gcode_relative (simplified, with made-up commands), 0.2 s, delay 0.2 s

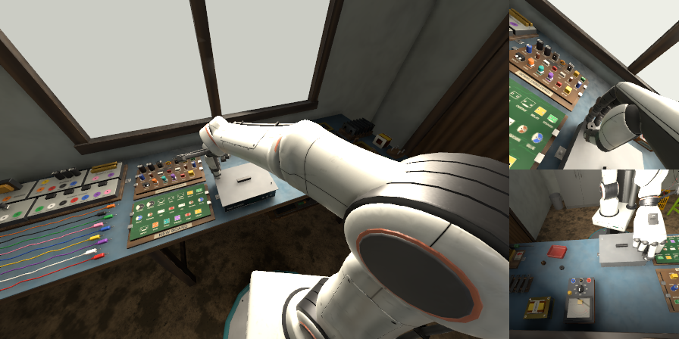R 501 359 92, 0 0 -100, 90 43 0, 14, tips 22 46 177, 34 80 178, 9 83 178, -14 61 79, -31 60 72. Base. Head 4 45. Camera 21 164 606, 70 5 -71, 8 -100 0

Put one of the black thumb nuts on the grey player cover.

G91 G1 X0.4 Y0.2 Z2.8 A0.0 B0.0 C0.0 S0.6
